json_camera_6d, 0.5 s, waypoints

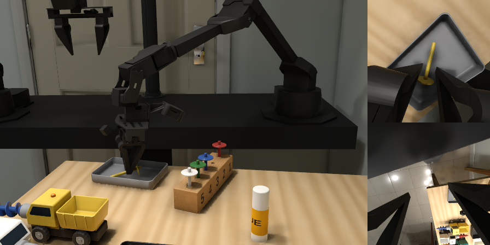R -244 -177 941, 3 95 31, 99 1 -11, 66. L -116 96 821, -4 98 21, -27 -21 94, 23. Camera 349, -2 -96 -29
{"right": {"position": [-0.244, -0.177, 0.941], "rotation": [0.105, -0.308, 0.946, 0.994, 0.007, -0.109], "gripper": 0.066}, "left": {"position": [-0.116, 0.096, 0.821], "rotation": [-0.962, 0.021, -0.274, -0.272, -0.213, 0.939], "gripper": 0.023}}

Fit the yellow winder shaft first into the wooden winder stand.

{"right": {"position": [-0.244, -0.177, 0.941], "rotation": [0.105, -0.308, 0.946, 0.994, 0.008, -0.108], "gripper": 0.066}, "left": {"position": [-0.114, 0.096, 0.823], "rotation": [-0.962, 0.030, -0.273, -0.272, -0.218, 0.937], "gripper": 0.000}}
